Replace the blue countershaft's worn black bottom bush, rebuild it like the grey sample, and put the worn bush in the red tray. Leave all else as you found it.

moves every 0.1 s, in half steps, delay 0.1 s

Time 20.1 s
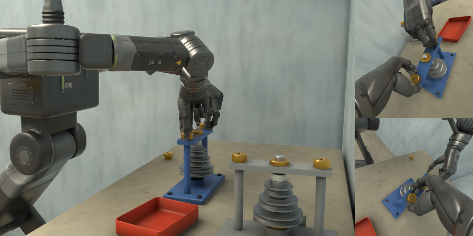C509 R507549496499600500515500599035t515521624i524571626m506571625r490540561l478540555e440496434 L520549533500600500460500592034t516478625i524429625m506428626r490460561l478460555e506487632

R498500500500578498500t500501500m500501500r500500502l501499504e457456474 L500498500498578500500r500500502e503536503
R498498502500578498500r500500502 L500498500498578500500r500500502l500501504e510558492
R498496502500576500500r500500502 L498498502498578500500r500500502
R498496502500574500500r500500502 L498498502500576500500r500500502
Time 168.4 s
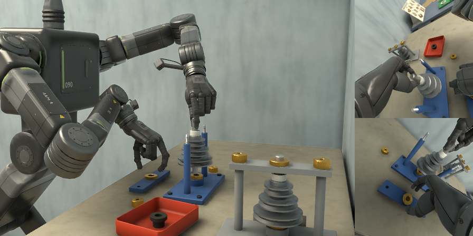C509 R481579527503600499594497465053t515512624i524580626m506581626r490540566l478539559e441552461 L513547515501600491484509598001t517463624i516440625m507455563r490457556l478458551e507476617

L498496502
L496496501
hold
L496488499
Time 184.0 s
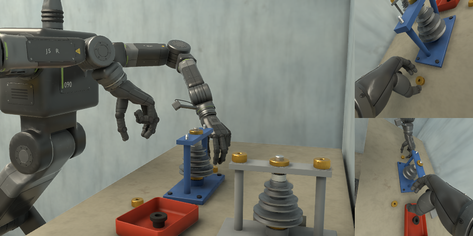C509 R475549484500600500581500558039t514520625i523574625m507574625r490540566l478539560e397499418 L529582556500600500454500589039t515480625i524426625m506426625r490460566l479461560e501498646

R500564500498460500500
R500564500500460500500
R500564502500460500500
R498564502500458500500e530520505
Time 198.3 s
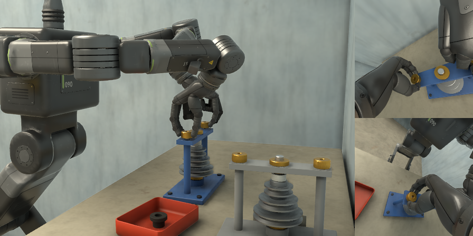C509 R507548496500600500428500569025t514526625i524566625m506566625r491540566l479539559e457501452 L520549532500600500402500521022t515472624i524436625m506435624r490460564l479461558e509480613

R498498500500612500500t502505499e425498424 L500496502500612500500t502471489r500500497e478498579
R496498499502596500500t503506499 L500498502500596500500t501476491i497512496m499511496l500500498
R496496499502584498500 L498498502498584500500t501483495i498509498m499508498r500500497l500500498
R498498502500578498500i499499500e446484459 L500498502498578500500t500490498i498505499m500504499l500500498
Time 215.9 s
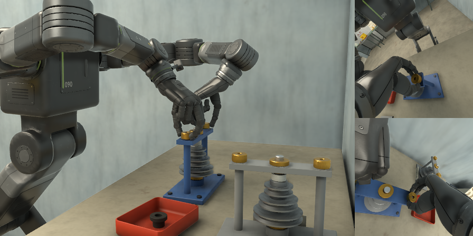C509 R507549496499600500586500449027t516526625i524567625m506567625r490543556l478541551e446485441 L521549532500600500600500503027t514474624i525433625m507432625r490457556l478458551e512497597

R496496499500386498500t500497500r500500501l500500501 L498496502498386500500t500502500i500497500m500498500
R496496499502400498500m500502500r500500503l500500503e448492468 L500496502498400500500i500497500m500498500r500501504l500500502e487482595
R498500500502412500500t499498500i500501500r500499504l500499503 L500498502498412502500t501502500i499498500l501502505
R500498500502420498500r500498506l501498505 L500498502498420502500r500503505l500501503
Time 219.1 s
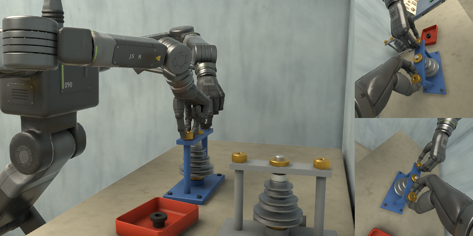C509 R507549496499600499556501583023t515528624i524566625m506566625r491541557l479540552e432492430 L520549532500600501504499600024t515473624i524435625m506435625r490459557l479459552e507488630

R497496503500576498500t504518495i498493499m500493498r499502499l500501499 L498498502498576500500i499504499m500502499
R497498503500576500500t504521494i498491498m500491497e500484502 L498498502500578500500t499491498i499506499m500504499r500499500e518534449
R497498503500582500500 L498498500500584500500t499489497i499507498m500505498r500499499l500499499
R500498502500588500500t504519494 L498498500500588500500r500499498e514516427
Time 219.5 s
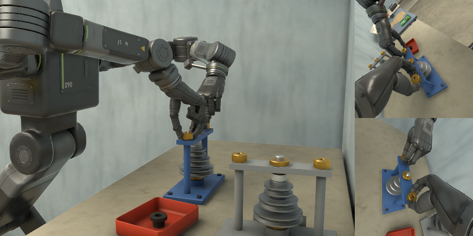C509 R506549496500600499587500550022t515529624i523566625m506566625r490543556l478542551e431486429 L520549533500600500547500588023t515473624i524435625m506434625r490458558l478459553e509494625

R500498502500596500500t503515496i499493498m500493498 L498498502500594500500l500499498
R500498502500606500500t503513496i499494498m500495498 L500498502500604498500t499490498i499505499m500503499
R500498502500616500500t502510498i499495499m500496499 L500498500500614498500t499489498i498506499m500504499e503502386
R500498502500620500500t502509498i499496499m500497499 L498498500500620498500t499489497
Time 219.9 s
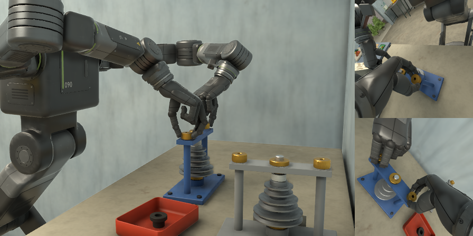C509 R506549496500600500599500488022t516529624i523566625m506566625r490543556l478542551e438485434 L521549533500600500591500542023t514473624i524435625m506435625r490457556l478458551e512498608

R500496502498594500500t501505499i500498500m500498500 L498498500502594500500t500495499i499503499m500502499
Rt500501500i501500500m500499500 L498498500502546500500t500501500i501500500m500500499
R498498502498486502500t501500500i500501500m500501500e493496494 L498498502500484498500i501499500m500499500e501492513
R498500500500430502500t501499500i500502500m500502500 L498498502501428496500t499501500i500499500m500498500
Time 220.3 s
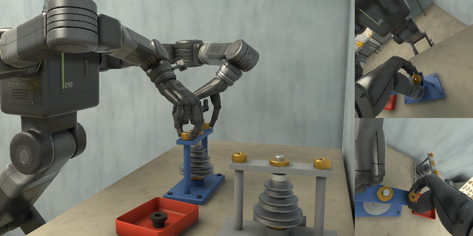C509 R507549496501600500575499433024t515527625i524566625m506566625r490543556l478542551e450485445 L521549532499600500598501482024t515474625i524434626m506435625r490457556l478458551e511498592

R498500502500394502500t501499500i499503500m500502500 L500498502500392498500t499502499i500498499m500497500
R496500499500380500500t500498500i500503500m500503500e419506433 L500498502500378500500t500503500i500497500m500497500e501502613
R498498500500386500500t500497500e429492451 L500498502500386500500t500503500i500497500m500497500
R498496500500402500500r500499501l500499501 L500498502498402500500t501502500i500497500r500501502l500501504
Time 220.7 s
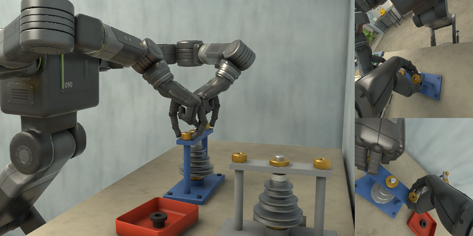C509 R507549496499600500599501488029t516525625i523569625m506569625r490543556l478542551e438486434 L521549532500600500591499542029t514476624i525432625m506431625r490457556l478458551e512497608

R498496500500416500500t499498500i500501500r500499502 L500496502498414500500m500498500r500502506l500501503
R498500500502422500500m501501500r500498506l500499504 L498500502498420500500i499498500r500501505l501502506e486480564
R500498500502424498500r500499504 L498498502498424500500i499499500l501501503
R500496500502424498500l501499506e503544495 L498496502498426500500r500500502l500500503e483452541
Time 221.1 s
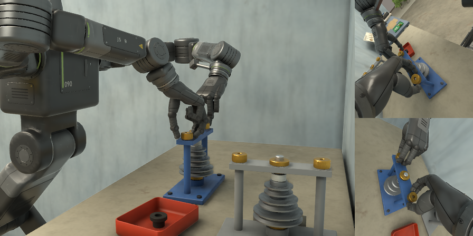C509 R506549496499600499588501548033t516523625i524571625m506571625r490541558l478540552e431486430 L521549532500600501548499588034t515478624i524429625m506429625r490459561l478460555e509494624

R500496500500424498500r500500502l501500503 L498496502500426500500r500500502l500500502
R498498500500426500500l500500503 L498498502500428500500
R498500502500428500500r500500502l500500502 L498498500500430500500r500500502e485436505
R498498502500432500500r500500502 L498496500500432500500l500500501
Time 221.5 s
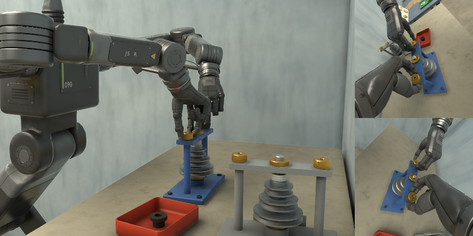C509 R507549496500600500553500585033t515523625i524571625m507571625r490541562l478540557e433494430 L521549533501600501500499600034t515478624i524429625m506429625r490459564l478460558e506484631

R498498502500432500500r500500502 L496498501500432500500e495474493
R498498500500428500500r500500502 L496498501500428500500r500501501e505514495
R500498502500426498500r500500502l501499501 L500498500498426500500l501501501e514544491
R500498502500420498500 L502496500498418500500r500501501e520552476
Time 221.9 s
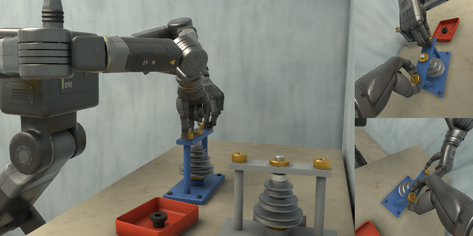C509 R506549496500600500507500600033t515523625i524571625m507571625r490541565l478540559e441499435 L520549533500600501454499589034t515478624i524429625m506429625r490459565l478460559e505478630

R498498502498404500500 L500498500498402500500e525546450
R498500500498388500500t500506500i500496500m500495500 L498498500500386500500t500496500i500504500m500503500
R498498500498380500500i500495500e574496590 L498498498500378500500m500504500
R498496500500394500500m500495500 L498496498500394498500t500496500i500505500
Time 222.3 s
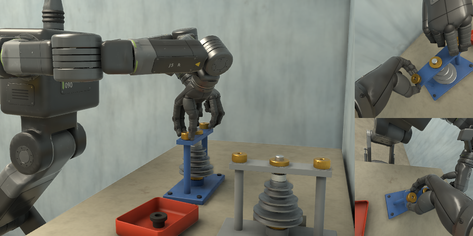C509 R507549496500600500438500578029t515525625i524569625m507569625r490540566l479539560e457501451 L521549533499600500406500533031t515476624i524431625m506430625r490460566l479461560e510486616

R498496502498438500500t500508498m500498499r500500499l500500499 L496498499500440498500t500499500i500501500m500501500
Rt500515495i499495498m499495497r500500497l501500497 Lt501491498i500503499m500503499r500500499l500499499
R498498502 L499498504502496500500t503475492i499511497m500510496r500500497l500500498
Rr500500497l501500497 Lt505460482i498519493m499518492l501500497
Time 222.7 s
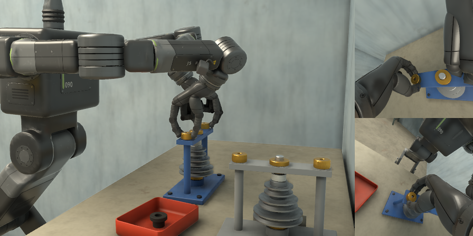C509 R507549496500600501413500549024t517527625i523566625m506566625r490540565l479539559e461500457 L520549532500600499400500497026t514474624i524434625m506433625r490460566l479461560e511486608

Rt500520494i499493498m500493498r500500497l501500497 L500496502t506457478i497521492m499519491r500500497l501500497
R498498502500514500500t501530488i499488496m500489495 L500496502500512500500t505458479i497521492m499519491r500500497
R498498502500530500500t501531488i499487496m500488495r500500497l500500498 L502496502500530500500t505462482i497519493m500518492r500500497l500500497
R496498501498562500500i499487496m500487495l500500498e473500457 L502496502500562500500t503467486i497516495m500515494r500500497e495498560
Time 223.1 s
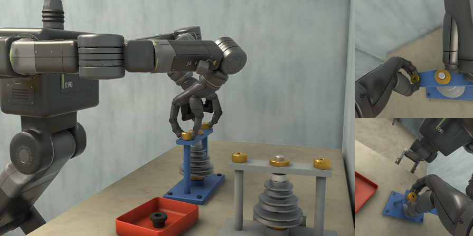C509 R507549496500600500414500551022t516528624i523565624m506565624r490540561l480539555e461500456 L520549532500600500400500499021t515471623i524436624m505435624r491460562l479461556e511486608

R495496503498594500500t502529489r500501497l500500498 L502498502500592500500t502474490i497511496m500511496r500500497l500500498
R497496503498612500500t503526490i498490497m500489496l500501498e434500420 L499498504500610500500t501481494i497507498m500507498r500499497l500499498e482506598
R497498503500616498500t504522493i498493498m500492497r500501498 L499498504500616500500t500487497i498504499m500505499l500499498
R499496504502606498500t504517495i498496499m499494498l500501499e427492431 L500498502500606500500t500493499i499503500m500503500r499499498l500499498e478478561
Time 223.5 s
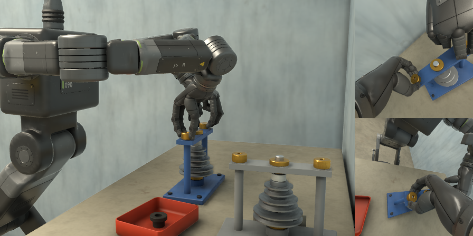C509 R507549496500600499453501588021t513528624i524564624m507565624r490541558l479539553e452501445 L520549532500600501414499550022t515472624i524436625m506434624r491460558l479461553e509487623

R500496502502590498500t504514497i499497500m499496499r500501499l500501499 L500498502498590500500t499495499i499503500m500502500r499499499l500499499e481458531
R500496502502578500500t503512497i499497500 L502498502498580500500t499496499i499502500m500501500r499498500
R498498502500574498500t502511497i499497499m500496499r499501499l500501499e452478467 L502498502498574500500l500499501
R500498502500574498500t502509498i499497499m500497499r499501499e457462474 L502498502498572502500t499494499i500503499r500499501l500500501
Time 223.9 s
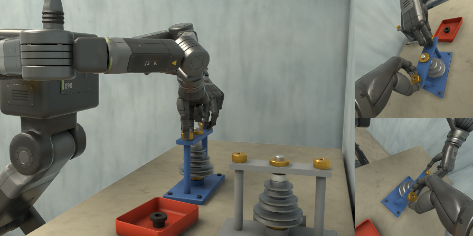C509 R507549496500600500517500599023t515528624i524565625m506566625r490542557l478541551e439499434 L520549532500600501462499593024t515473624i524434626m506434625r490458557l478459552e506482631

R500498502500574498500t502508498i500498499 L502498500498574502500t499490498i500505499m500504499
R500498502500574500500t502512497i499496499m500495499r500501500e472454488 L500500500498574500500t499487497i499507498m500505498
R500496502500576500500t502516496i499494499 L500498500500576500500t499489497r500500499l500499499
R498496502502576500500t502519494i499493498m500493497 L498498500500576500500r500499498
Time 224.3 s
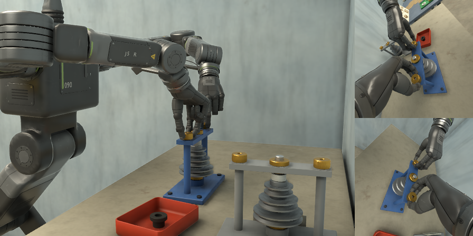C509 R507549496500600499567500574023t515528624i523565625m506566625r490543556l478541551e431489429 L521549533501600500518500598023t515472624i524435626m506435625r490458558l478459552e508491629

R498498502502576500500t502517495i499494498m500494497e500482502 L498498500500578500500t499490498
R498498502500582500500t502514496i499495498m500494498 L498498500500584500500t498490498
R500498502500590500500t503514496 L498498502500590500500
R500498502500598500500t503517495i499493498m500492497e546522525 L498498502500598500500m501503499e515512407
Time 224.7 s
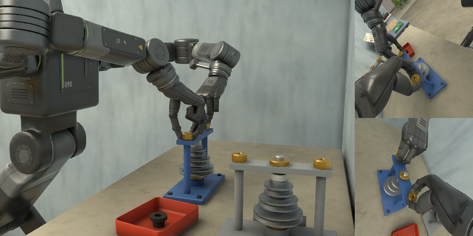C509 R506549496500600500593500536022t514529624i523566625m506566625r490543556l478541551e431486430 L521549533501600500561500580023t515473624i524435625m506435625r490457556l478458551e510496621

R500498502500610500500t504518495i499492498m500491497 L498498500502608500500t498492498i500505499
R500498500500616500500t504519494i499491498 L498498500502614500500t499493498i500504499m500503499e501498385
R500496500498618500500 L498498500502618500500t498495499m500502500r500501501l501501501
R500496500498588500500t501509498i499496499m500496499 L498498502502588500500t499497500i499502500m500501500
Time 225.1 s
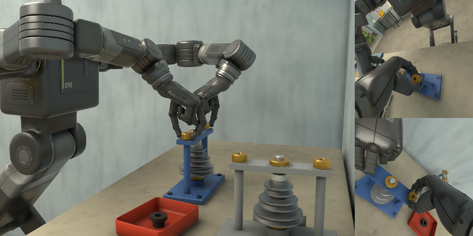C509 R507549496500600501594500466022t515529624i524565625m506566625r490543556l478541551e442489437 L521549532500600500598500520023t515473624i524435626m507434625r490457556l478458551e512498602

R498498502498540502500t499500500i500501500m500501500 L498500502502540500500t500500501i499500500m500501500r500500499l500499500
R498498500498480502500t500499500i500502500m500501500e488492489 L498500502502478498500t500501500i500499500m500499500r500499499l500499499
R498498500500424502500t500499500i500502500m500502500 L498500502500424498500t500501500i500499500m500498500e508502565
R498498500500392502500t500499500i500502500m500502500 L500498502500392500500t500502499i500498499m500497499
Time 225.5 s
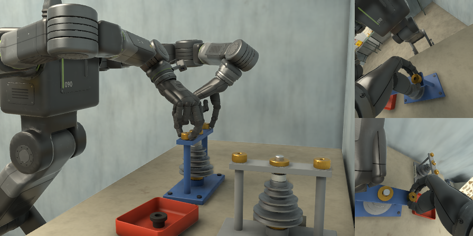C509 R507549496501600500579500438025t515527624i524567625m506567625r490543556l478541551e449488443 L521549532500600500599500489026t515474625i524433626m506434625r490457556l478458551e511498593

R496498499500384500500t499498500i500503500m500503500e422512437 L497496503500384502500t500503499i500497499m500497499e500498611
R498498500500390500500i500501500m500502500e433498452 L498496502500390502500t500504500i500496500m500497500
R498498500500404500500t500497500r500500501l500500501 L498496502498402500500r500501502l500501502
R498498500500414500500i500501500m500501500r500498503l500499503 L498498502498412500500t501501500r500500504
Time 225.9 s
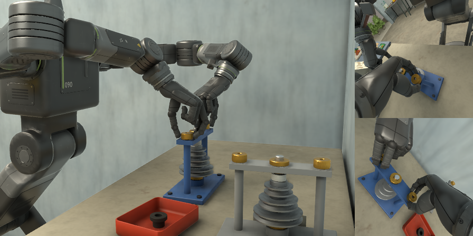C509 R506549496499600500600501508030t515524625i524569625m506570625r490543556l478541551e435488432 L521549532500600501581500559032t514477624i524430625m506430625r490457556l478458551e512497613

R500496500502420498500r500497504l501497504e484506488 L500496502498420500500r500501504l501502505e483474566
R500498500502420498500i500502500r500497504l501498505 L498498502500420500500r500503504l500501503
R500498500502422498500r500499506l501500503e506536499 L498496500500422500500r500503504l501502504e483450541
R498498500500424500500l500500502e516554503 L498498500500424500500r500501505
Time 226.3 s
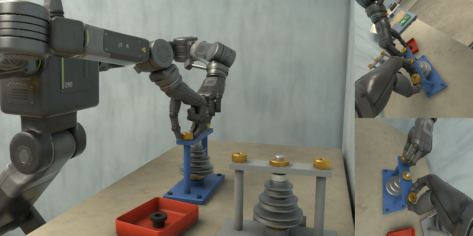C509 R507549496500600500579501561033t515523625i524570625m506571625r490540560l478539555e431489429 L521549533500600501535499594034t515478624i524429626m506429625r490459561l478460555e509493627

R498498500500426500500l500500502 L500498500498426500500l501501503
R498498502500428500500r500500502 L498498502498430500500r500500502e485438503
R498498502500428498500l501500502 L496496501500432500500r500500501e491454496
R498498502500428500500 L496498501500428502500e499490494
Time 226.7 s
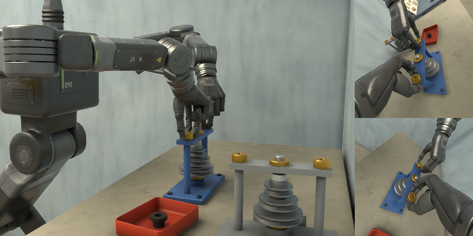C509 R507549496500600500540500592033t515522625i524571625m506571625r490540565l478539558e435499431 L521549533501600500485500599034t515478624i524429626m506429625r490460566l479461559e505482631

R498498500500426500500 L498498500500424500500e510526494
R500500502500424500500 L500498500498422500500e515546487
R500498502498412500500 L500496500498412500500
R498498502498396500500t500502500e574502574 L500498500500394500500t500499500i500502500m500501500e527540436
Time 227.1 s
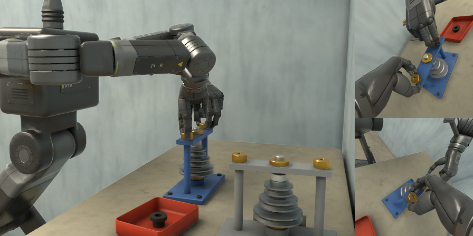C509 R507549496500600500483500599033t515522625i524571625m506571625r490540566l479539559e448502440 L520549533500600500433500575034t515478624i524429626m506429625r490460566l479461559e507485628

R498496502500384500500t500506500i500496500m500496500 L498496498500382498500t500495500i500506500m500505500
R498498500500380500500e568484589 L498498500500380500500e518512391
R498500500500414500500t500501500m500496500e549476566 L498498500500414498500t500495500m500504500
R498498500498466500500t500503499i500501500m501500500 L498496500502466498500t501493498i499504499m500502499
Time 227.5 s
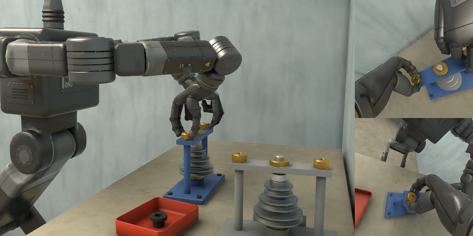C509 R507549496500600501419499558027t515525625i524568625m506567625r490540566l479539559e460500456 L521549532500600499400500507026t515475625i524434626m506434625r490460566l479461559e511488610

R496498501498530500500t501515496i499496499m500496498r500501498l500500499e488490481 L498498502502528500500t503479494i498510497m499508497r500500497l500499498
R498498502498580500500t502528491i499489497m500490496r500500497l500500498 L498498502502580500500t504470489i498515495m499512495l501500497
R498498500498612500500t504540482i498483494m499484492r500500497l501500497 L498498502500612500500t503473490i498514495r500500497l501500497
R496496501500622500500t506539482i498484494m499484493r500500497 L498498502500622500500t502473491r500500497l501499498e479502602
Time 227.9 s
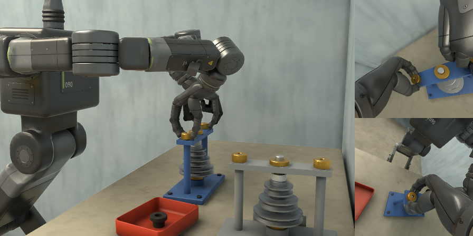C509 R507549496500600500437500577022t514528624i524565624m506565624r490540564l479539558e454500447 L521549533500600501405500532022t515472624i524435625m506436624r490460563l479461557e510489621

R495496503500612498500t506536484i497484495m499484494r500500497l501501498 L498496502500612500500t501476492i498513496m500509496r500500497l500500498
R495496503502594498500t506532487i498486496m500486495r500500497l500500498e433492440 L498496502498594500500t500479494i499511497m500508497r500500497l500500498e479452540
R497496503502582498500t506528489i498489497m500489496r500500497l500500498 L498498502498582502500t500484495i499509497m501506498r500500497l500500498e484448519
R497496503502578500500t506520493i499493498m500493497l500500498 L500496502498576502500t500490497i499506498m501504499l500499498
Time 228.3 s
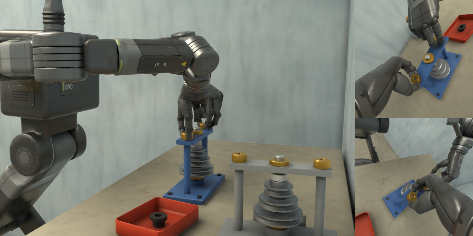C509 R507549496500600499496501600021t513529624i524565624m505565624r490540561l479540555e443500436 L520549533500600501444499583022t515472624i523435625m505436624r491460560l479461554e507487630

R497496503500576500500t505514496i499496499m500495498r500501497l500501498 L500498500498574500500t499493498i499505499m501502499r499499498l500499498e502514502
R497496503500574500500t504510497i499497499m500497499l500501498 L500498500498574500500t499495499i500504500m500501500
R497496503500576498500t503507499i499498500m501498500 L500496502500574500500t499492498i500505499m500503499r500499499l500499499
R497496503500576498500t503508498r500501499l500501499 L498496502500574500500t499487497i499507498m500505499r500499499
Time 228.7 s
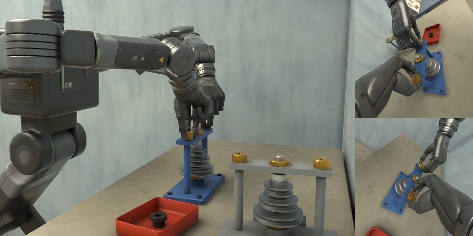C509 R507549496499600499546501589022t514528624i524566625m506565624r490541558l479540552e434495430 L521549532500600500492500600024t515473624i524435625m506435625r490459558l479460552e506485631

R497496503500576498500t504513497i499495499m500495499e484452498 L498498502500578500500m500505498l500499499e516540465
R497498503500576500500t504514496i499494498m500494498r499502499e496470501 L498498502498578500500t499490497r500499499e508520473
R497498503500580500500t504515496i499493498 L498496502498582500500t500492498i499505499m500503499r500499499
R497498503500586500500t503514497m500494498 L500498500500584500500t500493499r500499499
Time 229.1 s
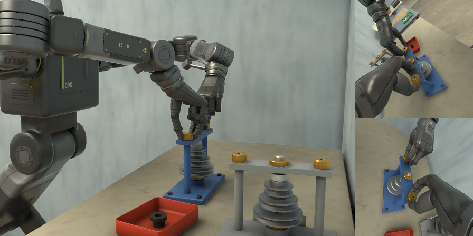C509 R507549496499600500584501554023t515528624i523566625m506566625r490542557l478541551e431488429 L520549533500600500543500590023t514473624i524435625m506435625r490458557l478458551e509493626

R499496504500590498500t503516496m500493498 L498498500502590500500r499499499
R499496504500602498500 L498498502500600498500t500491498i499506498
R499498504498612498500t503514496m500494498 L498498502500612498500e506506391
R499498504498618498500t503512497i499495499m500495498 L500498502500618498500t499492498i499504499m500502499
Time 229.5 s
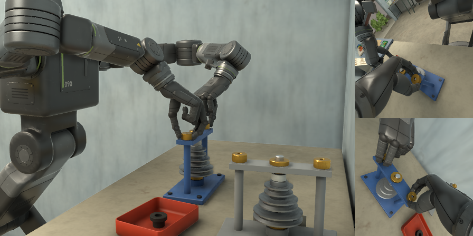C509 R506549496499600501599501486022t515529624i523566625m507565625r490543556l478541551e440487436 L520549532500600500592500540023t514473624i524435625m506435625r490457556l478458551e512498605

R499496504498610498500t503510497i499496499m500496498 L500496502502610500500t499494498r500500501
R500496502498572498500t503509498m500497499 L498496502502570500500l500500501
R500496502
Rt503513497i499495499m499495499 Lt499489497i499507498m500504498
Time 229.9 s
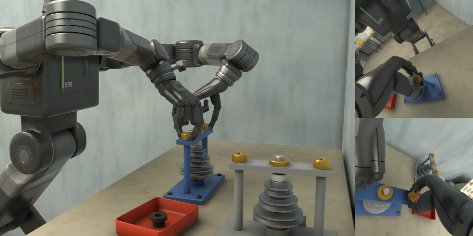C509 R506549496500600500573500432023t515528624i523566625m507566625r490543556l478541551e450487445 L520549532499600500598501480024t514473624i524435626m506435625r490458557l478458551e511498592

Rt503515496i499494499m499494498 Lt499488497
Rt502513497 Lt500487497m500505499
R500496502500498500500t501506499i500497499m500498499 L500498500500498498500t500494499i500503500m500502500
R500498502500494500500t500499500i500501500m501501500e497492497 L498498500500494498500t500501500i500499500m500499500e500490502
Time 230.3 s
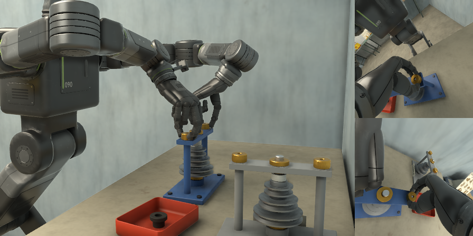C509 R506549496500600500573500431023t515528624i523566625m506565625r490543556l478541551e451487445 L520549533500600500598500480023t514473624i524435625m506435624r490457557l478458552e511498591

R500498502500464500500t500499500m501502500e478496479 L498498502500464498500t500502500i500499500
R500498502500424500500t500499500i500502500m501502500 L500498502498424500500t500502500i499498500m500498500
R498498500500396500500t500498500i500503500m500502500 L502498502498396500500t500502500i500498500m500497500
R496498499500386500500t500497500i500504500m500503500e420506435 L500498502500384500500t500503500i500497500m500497500e500500611
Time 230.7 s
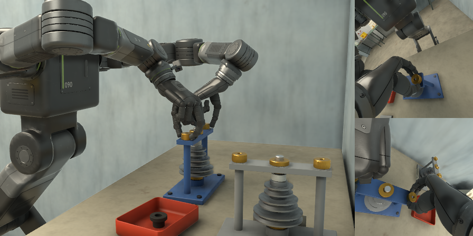C509 R507549496500600500587500451027t516526625i523568625m506568625r490543556l478541551e446487441 L521549532501600500600499504027t514475624i524433626m506433625r490457557l478458552e512497597

R496498501500392500500i500502500 L498498502500392500500t500501500
R498498502502404500500t500497500r500499502l500499502 L498498502498404502500t500501500i500497500r500501501l500501501
R498498500502414500500m500501500r501497503l501497503e468492479 L500498502498414500500t501500500m500499500r500502503l500500503e487486577
R500496500502418498500r500498506l501499505 L500498502498418500500m500499500r501503504l501502505
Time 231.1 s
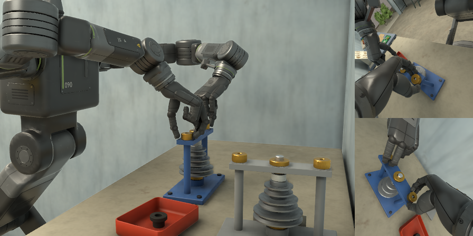C509 R506549496499600499598501522033t515523625i523571625m506570625r490542557l478541552e433488431 L520549532500600501571499570032t514477624i524430626m506430625r490458557l478459552e511497617

R500496500500420498500t500500499l500499503 L498496502498420500500m500499500r500501506l501500503e484466554
R500498500500422498500t500504499i500499500m500499500r500500506l500500505e503546495 L498496502498422500500t501499501i500503500m500501501r500500506l501502505e480452543
R500498500500424498500t500506500i500496500m500495500e514572501 L498496502498426500500t501496500i500506499m500504500e480432526
R498500500502428500500t500504500i500496500e521582507 L498498500500430500500t500495500m500505500
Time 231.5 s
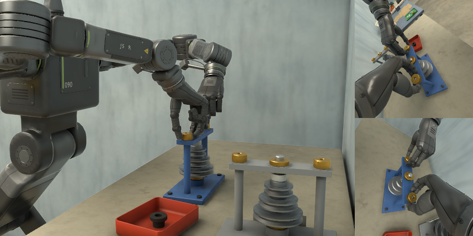C509 R507549496500600499572501570033t515523624i523571625m506571625r490540563l478539557e431490429 L521549533501600500523499597033t515477624i524429626m506430625r490460564l478460557e508490629

R496500501500430500500t500499500i500498500m500499500 L498498500500432500500t501491498i499505499m500504499
R498498502500444500500t500509498i500497499m500498499r500500499l500500499 L498496500498446500500t502476492i498511497m499510496r500500498l500499498e486438491
R498498502500474500500t502525492i499490497m499490496r500500497l501501498e512516509 L498496502498474502500t505462483i497518494m499516492r500500497l501500497
R498498502500510500500t504541481i498481493m499481491l501500497 L498496500500508502500t506462482i498519493m499516492r500500497l501499497e501498496
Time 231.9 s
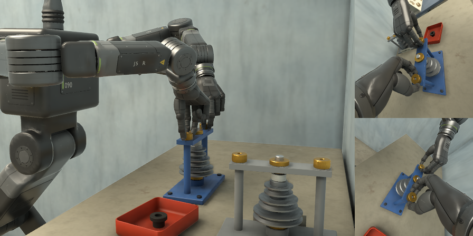C509 R507549496500600500531500595024t516527624i523566625m506566625r490540565l478539559e436503432 L521549533501600500477500597022t514472624i523435625m506435624r490460565l478461558e504475629

R498498502500540498500t505543478i497479492m499480490r500500497l501501497 L498496498502540500500t506465484m500516493r500500497l501499497e509532504
R499496504498560498500t505540480i497480493m499481491r500500497 L498496498500560500500t505469487i498517494m500514494r500500497
R500496502498568500500t505537483i498483494m499482492r500500497l500500498 L498496500498568500500t504475491i497513496m500510496r500500497l500500498
R500496502500576500500t503531487i499486495m500486494r500500497l500500498 L496496499498576502500t503481495i497509498m500507498r500499497l500500498
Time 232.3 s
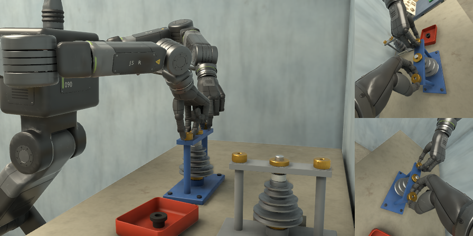C509 R506549496500600500556500583020t515529624i523564624m505565624r490540561l479540555e432500429 L521549533500600501504499600021t515471624i525435625m506436624r490460561l479460555e507484629

R500496502500582498500t502524491i499489497m501489496l500500498 L496496499500582500500t502487497i498507499m500504499l500500498e518546463
R500496502500584498500t502516495i498494498m501493498r500501497l500501498e498466500 L496498499500584500500t501492498i499505499m500502500r500499497l500499498
R500498502500584500500t502511497i498496499m500496499l500501498 L496498499500586500500t500495499i500504499m500501500l500499498
R500498500500588500500t503508498i499498499m500497499l500501498 L496498501500590502500t498496499i500503499m501500500r500499499
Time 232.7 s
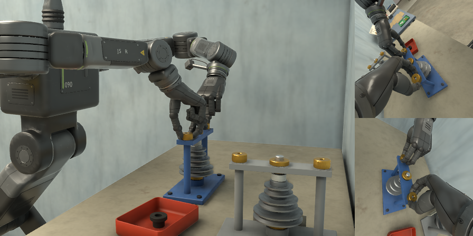C509 R506549496500600500588500547021t514529624i524564625m506566625r490540559l479540553e430496428 L521549532501600500549499587023t517472624i524434626m506435625r490459558l479459553e509490624

R500498500500596500500t504506499i499499500m500497499r499501499 L496498501502596500500t497497499m500499500r500499501l500500501e511518412
R500498500500608500500t505507499m500496499 L498498502500606500500t497495499i499504499m500501500
R500498500500616500500t506513497i499494499m500493498r499502500e577488560 L498498500500614500500t498491498i499505499m500504499e503502386
R498498502500618500500t506520495i499491498m500491497 L498500500502616500500t499487497i499507499m500506498
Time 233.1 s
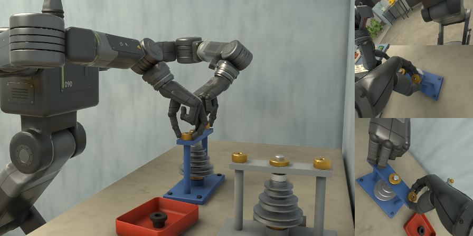C509 R507549496499600500599501485024t512527624i523566625m506566625r490541557l478541551e438493433 L521549533500600500592500539024t516473624i524434625m506433625r490458558l478459553e512495607

R499496504498590500500t503509498i499496499m500497499r500501500 L498498500502588498500t499494498i500503499m500502499
R497498503498546500500t501499500i499501500m500501500r500499500 L498498500500546498500t497501500i500499500m500499500
Rt503498500i500502500m500502500 Lt496502500i500498500m500497500
R497498503t503498500i500503500m500503500 Lt497502500i500498500m500497500
